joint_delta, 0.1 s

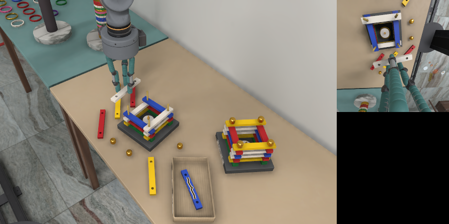R joints -25 33 53 97 -9 35 26, 596 11 145, 0 0 -100, -69 -72 0, 27. Torso joints 863. Camera 256 -592 760, 45 51 -73, 78 -63 4

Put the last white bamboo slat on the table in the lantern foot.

R530491527443486530522491
